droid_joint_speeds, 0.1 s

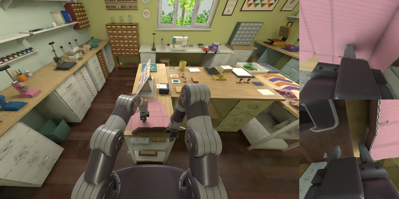R joints -4 45 0 127 4 8 -89, 380 -165 26, 0 1 -100, 100 -2 0, 57. L joints -17 54 17 70 0 39 -74, 527 48 15, 0 0 -100, -100 2 0, 0. Torso joints 770. Base. Camera 23 -2 769, 72 0 -70, 0 -100 0

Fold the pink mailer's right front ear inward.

[-0.01, 0.22, -0.13, -0.48, -0.03, 0.39, 0.04, 0.39, 0.00, 0.00, 0.00, 0.00, 0.00, 0.00, 0.00, 1.00, 0.000, 0.000, 0.000, 0.00]
